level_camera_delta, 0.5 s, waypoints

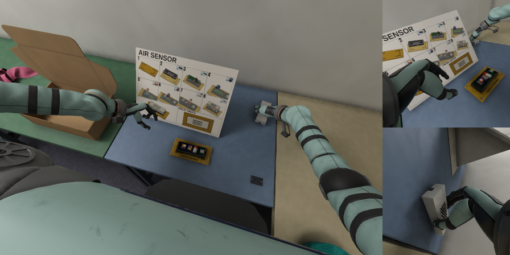R 345 654 473, 27 78 57, -91 0 42, 39, tips 13 10 105, 20 62 105, 5 61 105. L -149 532 333, 43 86 -26, -52 0 -85, 19, tips 13 -18 105, 13 -61 105, 5 -37 62. Base. Head 16 59. Camera 683, 0 86 51, 100 0 0

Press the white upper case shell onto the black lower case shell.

R469456433500472500485t502534491i498484496m499483494 L500500499500500500501t501500500m500501500 B500500500 E500500
